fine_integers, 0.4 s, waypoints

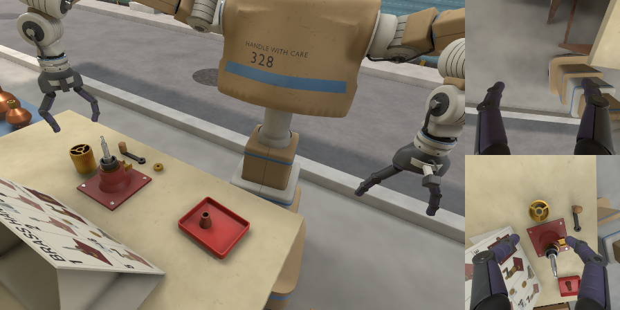R 401 -492 981, 0 1 -100, -86 51 1, 77, tips 0 -47 146, 0 47 147. L 338 329 956, 0 0 -100, 0 -100 0, 126, tips 0 75 146, 0 -74 147. Base. Camera 842 93 1368, -76 -23 -61, -33 94 6
40101,-49205,98080,-15562,27230,140,7734,0,-4724,14595,0,4670,14664,33770,32894,95569,31410,9,-19,12610,0,7453,14603,0,-7404,14656,0,0,0

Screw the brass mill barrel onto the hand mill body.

39483,-52336,89613,-21734,22712,-10,7786,0,-4719,14581,0,4646,14650,33804,32894,95551,31416,7,-26,12610,0,7453,14603,0,-7404,14656,0,12,-1
